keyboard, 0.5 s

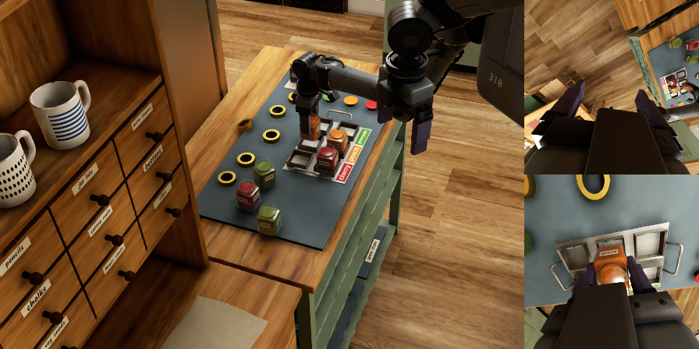R 45 1232 1572, 0 100 0, 41 0 91, 55. L 191 750 919, 0 100 0, -43 0 90, 94. Base. Camera 1333, -6 67 74, 100 8 0

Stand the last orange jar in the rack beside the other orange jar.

R> f20 x11
